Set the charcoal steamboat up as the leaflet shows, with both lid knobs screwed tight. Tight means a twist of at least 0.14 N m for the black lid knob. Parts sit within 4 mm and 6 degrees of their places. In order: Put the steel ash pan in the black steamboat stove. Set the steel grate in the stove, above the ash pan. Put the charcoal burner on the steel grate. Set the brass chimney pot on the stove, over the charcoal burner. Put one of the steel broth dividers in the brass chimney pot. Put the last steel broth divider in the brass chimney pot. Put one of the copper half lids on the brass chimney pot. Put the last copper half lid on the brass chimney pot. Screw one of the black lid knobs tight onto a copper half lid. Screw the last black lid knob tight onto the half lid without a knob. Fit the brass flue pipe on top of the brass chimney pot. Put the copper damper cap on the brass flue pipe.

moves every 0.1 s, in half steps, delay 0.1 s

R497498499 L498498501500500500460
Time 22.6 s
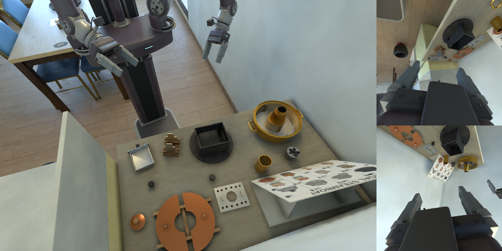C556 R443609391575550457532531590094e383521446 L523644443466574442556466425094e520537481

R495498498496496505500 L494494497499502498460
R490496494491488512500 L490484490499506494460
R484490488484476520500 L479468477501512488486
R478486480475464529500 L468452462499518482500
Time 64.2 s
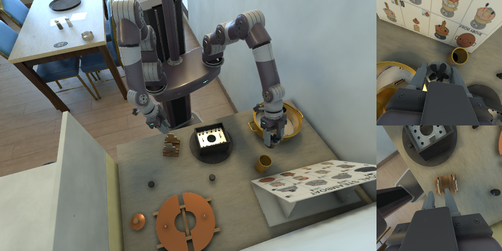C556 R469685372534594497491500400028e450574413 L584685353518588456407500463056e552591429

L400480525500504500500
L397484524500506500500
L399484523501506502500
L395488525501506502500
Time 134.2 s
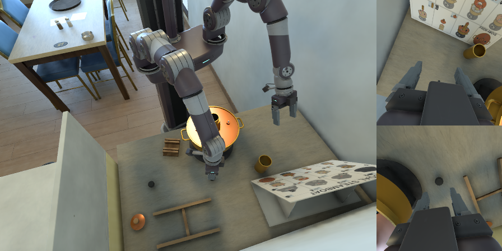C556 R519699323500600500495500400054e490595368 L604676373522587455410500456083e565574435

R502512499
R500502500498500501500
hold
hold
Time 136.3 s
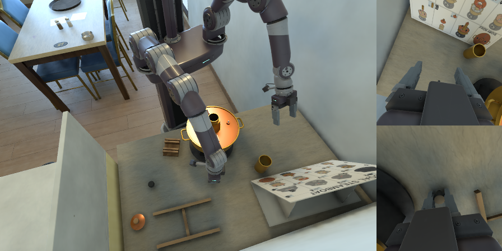C556 R520717322500600500497500400027e492614367 L604676373522587455410500456083e566574435

hold
hold
R498498501
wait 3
R499486503
R498470501500498500500
R500448500500488500500
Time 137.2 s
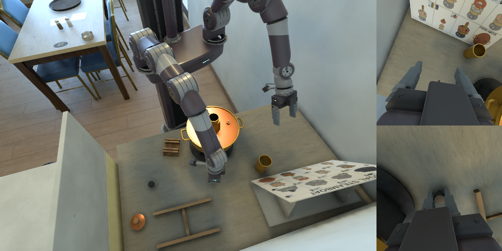C556 R520713322500600500498500400027e492611367 L604676373522587455410500456083e566573435

R502430499500476500500
R504418500500464500500
R506416503500454500500
R510416510501450502500
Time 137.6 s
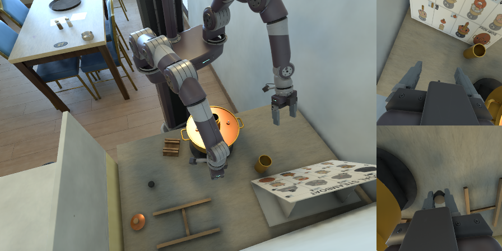C556 R522696322501600499528499404027e492597368 L604676373522587455410500456083e566573435

R513418516501448502500
R516422525501448502500
R518424533500448500500
R518428542500450500500
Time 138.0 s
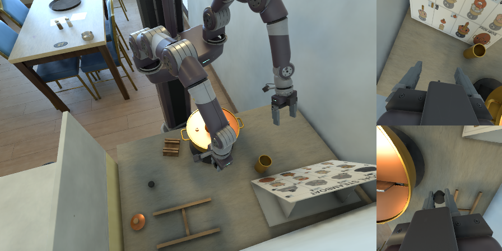C556 R525681327500600499558499419027e492583373 L604676373522587455410500456083e566573435

R519432549503450501500
R520438555503448501500
R523444560500448500500
R523448567500448500500
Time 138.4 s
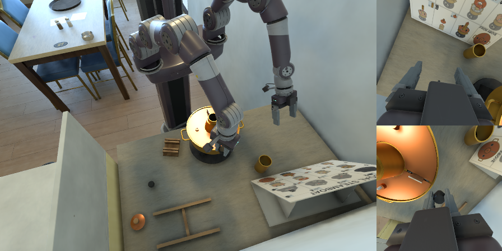C556 R530666340501600499587499451027e493570382 L604676373522587455410500456083e566574435

R523454572503448501500
R523460572503448501500
R522468574500448500500
R521478577500448500500
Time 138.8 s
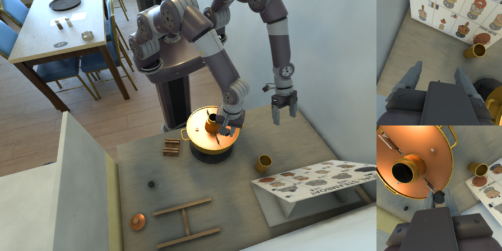C556 R534659354500600499599499484027e494561392 L604676373522587455410500456083e566574435

R520488580503450501500
R520504575503450501500
R516520568500452500500
R511534551500460500500
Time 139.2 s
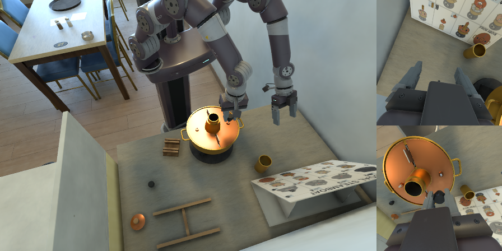C556 R539661371500600500597500525027e496558401 L604676373522587455410500456083e566574435

R507542530502470499500
R501538515502482499500
R498528505
R498514501
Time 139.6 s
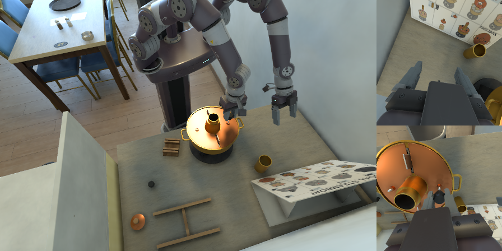C556 R540668374500600501593500536027e499561401 L604676373522587455410500456083e566574435

hold
R496498502
hold
hold
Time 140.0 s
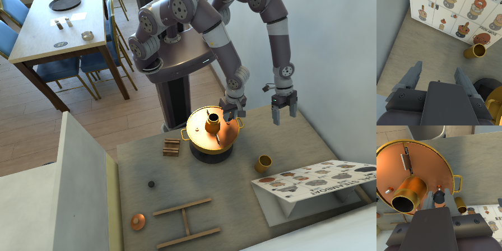C556 R539669374500600500593500536027e500561400 L604676373522587455410500456083e566574435

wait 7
R499500503
R499502503
R499504503
R498504501
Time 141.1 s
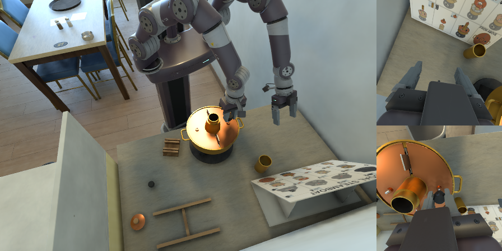C556 R540670374500600500593500536027e500562400 L604676373522587455410500456083e566574435

R498504501
R497504499
R500504500
R501504502
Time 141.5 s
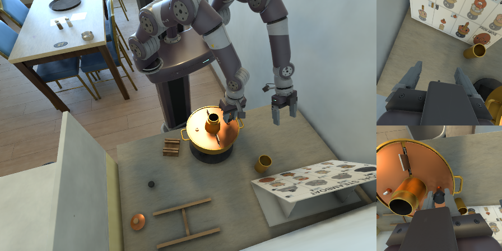C556 R540671374500600501593500535027e501563400 L604676373522587455410500456083e566574435

R499504503
R497504504
R496506505
R494504506
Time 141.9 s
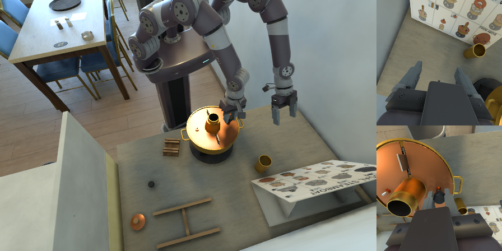C556 R540671374500600500593500536027e501563400 L604676373522587455410500456083e566574435

hold
R494504501
hold
R495504498
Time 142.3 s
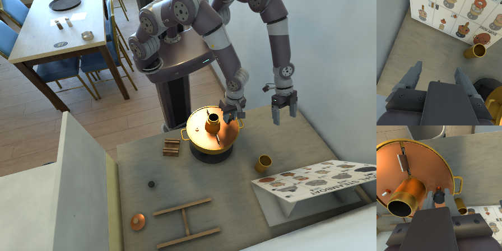C556 R540671374501600500593499535027e501563400 L604676374522587455410500456083e566574435

hold
R497504499
hold
R498504501
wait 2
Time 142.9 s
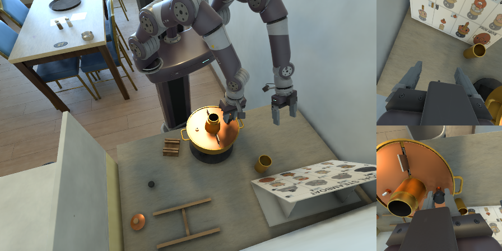C556 R540671374500600500593500535027e501563400 L604676373522587455410500456083e566574435

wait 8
R498498501
hold
R496500502
R495500503497500499500
R492502502
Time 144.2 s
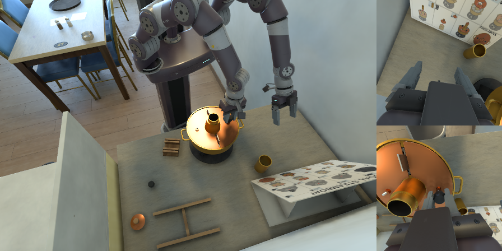C556 R540671374500600500593500536027e501563400 L604676373522587455410500456083e566574435

R494506501
R498508501
R498508501
R498506501
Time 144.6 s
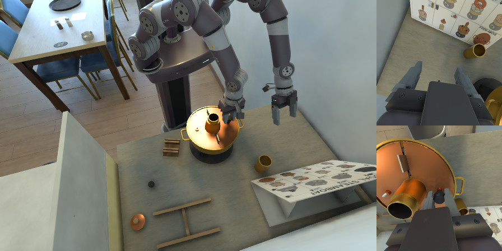C556 R539673374500600500593500535027e501564400 L604676373522587455410500456083e566574435

R498508501
R498510501
R498498501
hold
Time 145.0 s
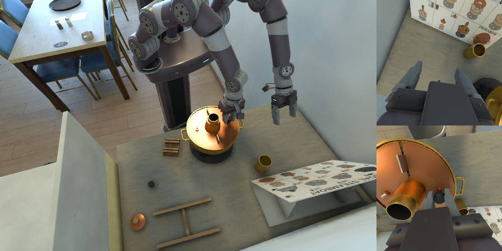C556 R539673374500600499593500535027e501564400 L604676373522587455410500456083e566574435

hold
hold
hold
hold
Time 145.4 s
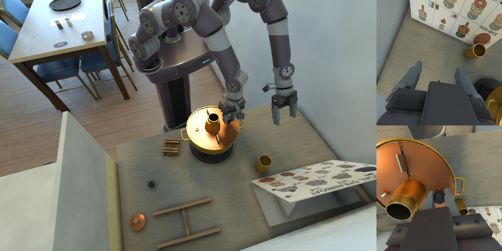C556 R539673374500600499593500535027e501564400 L604676373522587455410500456083e566574435

R498500501500546500500
R498500501500592500500
R498500501500608500500
R496500502499610498500
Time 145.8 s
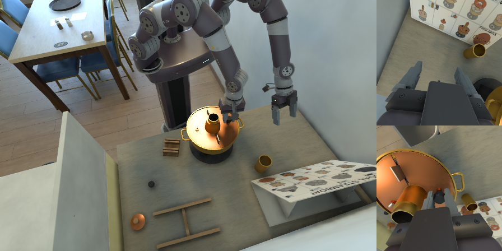C556 R539673374500600499598500482027e501564400 L604676373522587455410500456083e566574435

R496500502499610498500
R498500501501610497500
R498500501501608497500
R496500502501608497500
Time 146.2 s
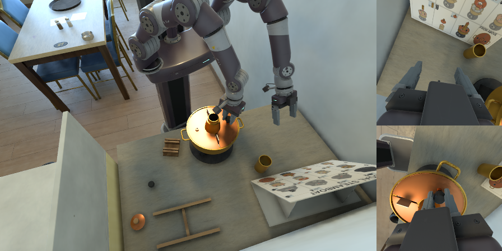C556 R539673374499600500561500421027e501564400 L604676373522587455410500456083e566574435

R496500502499610498500
R496500502499610498500
R498500501501608497500
R498500501501610497500
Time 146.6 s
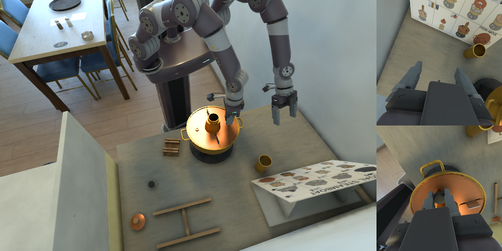C556 R539673374500600500483500401027e501564400 L604676373522587455410500456083e566574435

R498500501499610498500
R498500501501610497500
R498500501501608497500
R498500501501608497500
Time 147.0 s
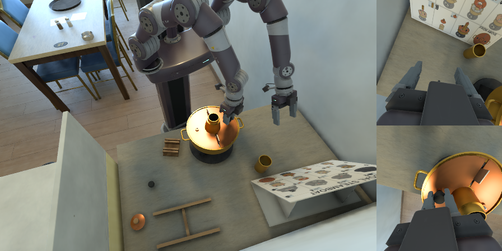C556 R539673374500600500411499455027e501564400 L604676373522587455410500456083e566574435

R498500501501608497500
R499500503500610496500
R499500503500610496500
R498500501501610497500
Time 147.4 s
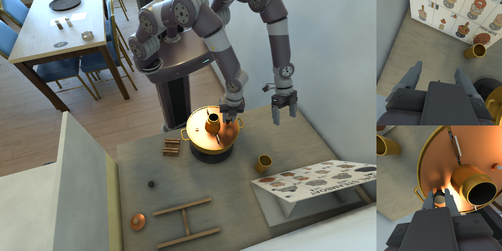C556 R539673374500600500403500526027e501564400 L604676373522587455410500456083e566574435

R500500500499608498500
R500500500498608496500
R498500501498608496500
R498500501499610498500
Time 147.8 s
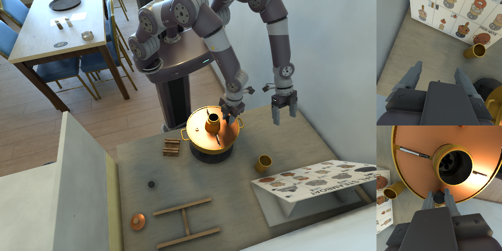C556 R539673374500600500454500589027e501564400 L604676373522587455410500456083e566574435

R498500501499608498500
R499500498499594498513
R499500498499516498500
R498500501497434499500
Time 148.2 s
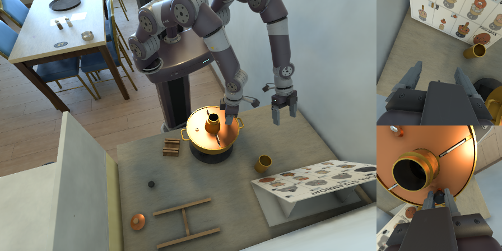C556 R539673374500600500520500598040e501564400 L604676373522587455410500456083e566574435

R496498502498398501500
R496496502498390501500
R498498501500390500500
R498498501501390502500
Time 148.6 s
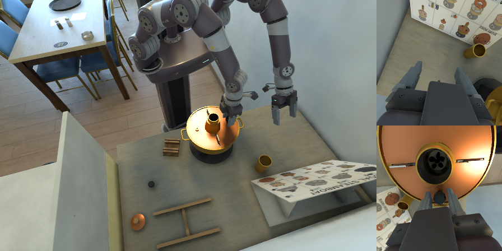C556 R539673374501600499439501579040e501564400 L604676373522587455410500456083e566574435

R498498501499390503500
R498498501498388501500
R498498501500390500500
R498498501501390502500
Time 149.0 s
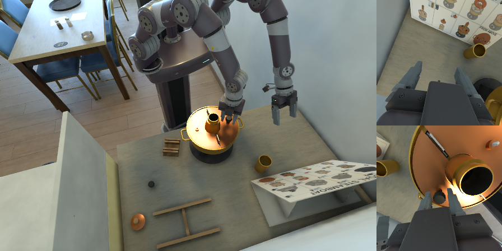C556 R539673374501600499402501518040e501564400 L604676373522587455410500456083e566574435

R498500501499392503500
R498498501498390501500
R498498501500388500500
R498498501500390500500
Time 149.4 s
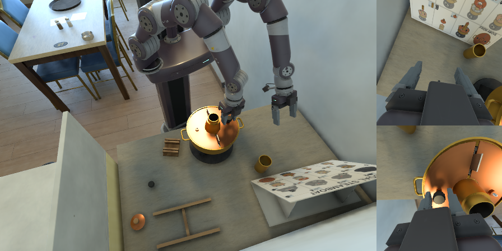C556 R539673374500600500427500431040e501564400 L604676373522587455410500456083e566574435

R496498502498390501500
R498498501498390501500
R498498501499390503500
R498500501499390503500
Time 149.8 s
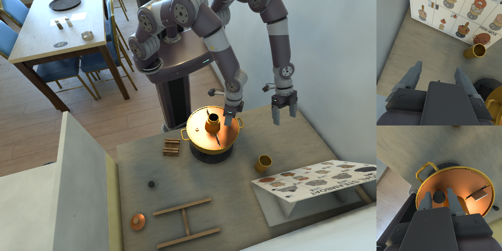C556 R539673374500600500502500400040e501564400 L604676373522587455410500456083e566574435

R498500501500390500500
R496498502500390500500
R496498502498390501500
R498498501498390501500
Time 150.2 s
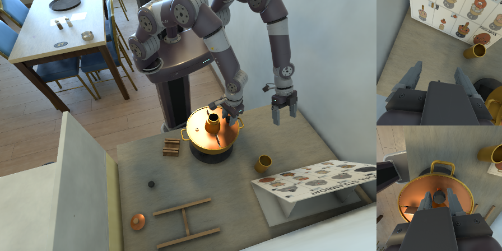C556 R539673374500600500569500428040e501564400 L604676373522587455410500456083e566574435

R498498501498390501500
R498498501498390501500
R498498501499390503500
R498498501499408503460
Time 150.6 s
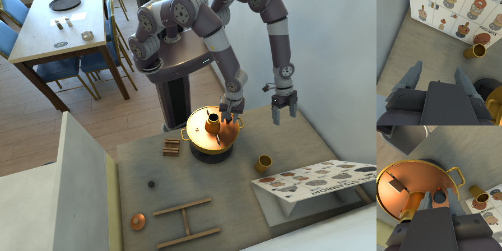C556 R539673374500600499600500503040e501565400 L604676373522587455410500456083e566574435

R496500502500484500500
R496500502501566497500
R496500502501602497500
R498500501501610497500
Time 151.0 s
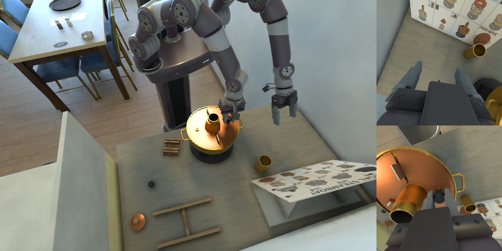C556 R539673374500600499599500487027e501564400 L604676373522587455410500456083e566574435

R498500501501612497500
R498500501501612497500
R498500501499610498500
R498500501499608498500
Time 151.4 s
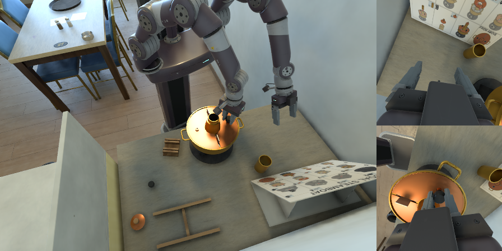C556 R539673374499600500556500417027e501565400 L604676373522587455410500456083e566574435

R498500501499610498500
R498500501498610496500
R498500501498612496500
R498500501499612498500
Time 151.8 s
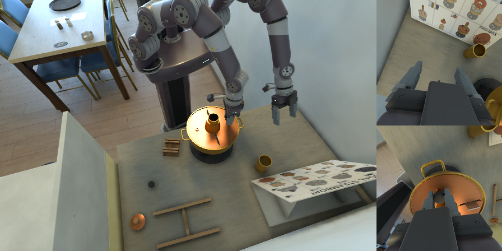C556 R539673374500600500486500401027e501565400 L604676373522587455410500456083e566574435

R498500501501608497500
R498500501501610497500
R498500501501612497500
R498500501501612497500
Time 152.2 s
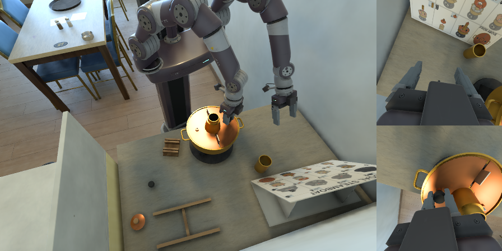C556 R539673374500600500417500444027e500565400 L604676373522587455410500456083e566574435

R498500501501610497500
R498500501501610497500
R498500501501610497500
R498500501500610496500
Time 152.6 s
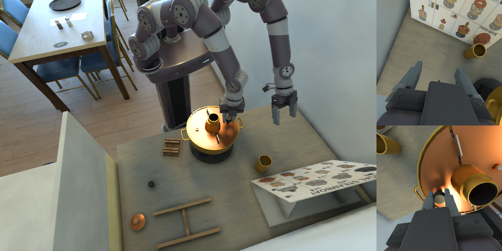C556 R539673374499600500403500524027e501565400 L604676373522587455410500456083e566574435

R498500501498610496500
R498500501499612498500
R498500501499610498500
R498500501498608496500
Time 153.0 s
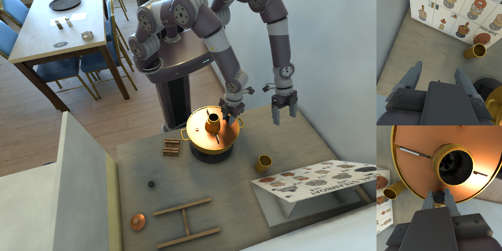C556 R539674374499600500453500588027e501565400 L604676373522587455410500456083e566574435

R498500501498612496500
R498500501499604498500
R498500501499564498500
hold
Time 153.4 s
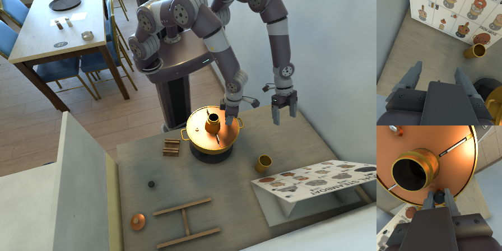C556 R539674374500600500527500596027e500565400 L604676373522587455410500456083e566574435

hold
R496500502500500500500
hold
R496500502500492500513
R498500501498452501500
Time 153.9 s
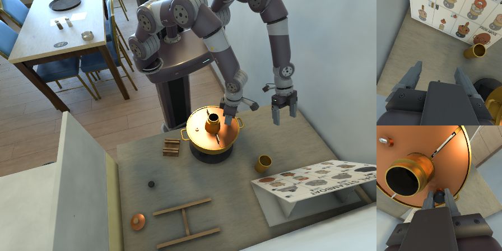C556 R539674374500600499525500597040e500565400 L604676373522587455410500456083e566574435

R498498501498412501500
R498498501500394500500
R498498501500390500500
R498498501498390501500
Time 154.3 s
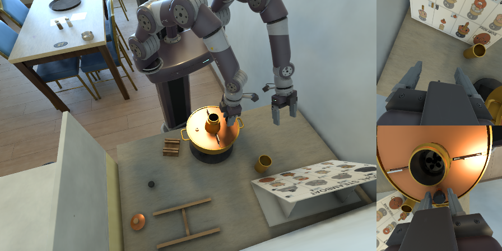C556 R539674374501600499448501585040e500565400 L604676373522587455410500456083e566574435

R498498501498390501500
R498498501501390502500
R498498501501390502500
R498498501500392500500
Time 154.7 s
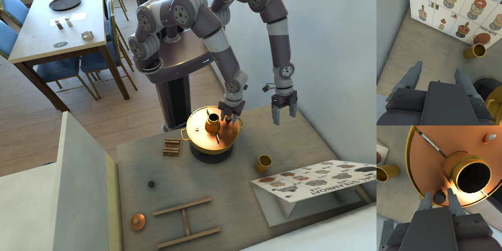C556 R539674374500600500402500518040e500565400 L604676373522587455410500456083e566574435

R498498501498392501500
R496498502498392501500
R496498502499390503500
R498500501499388503500
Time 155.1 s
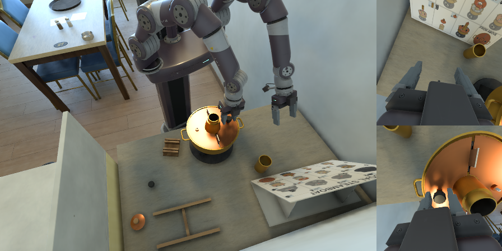C556 R539674374500600499421500439040e500565400 L604676373522587455410500456083e566574435

R498500501501390502500
R498498501500392500500
R497498499500392500500
R496498502498390501500
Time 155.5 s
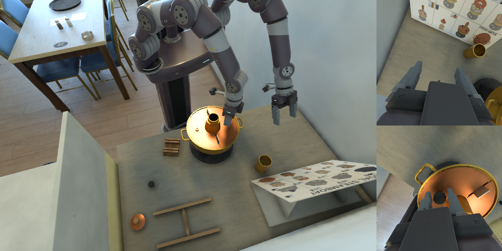C556 R539674374500600500492500400040e500565400 L604676373522587455410500456083e566574435

R496498502498390501500
R498498501499390503500
R498498501499390503500
R498498501498390501500
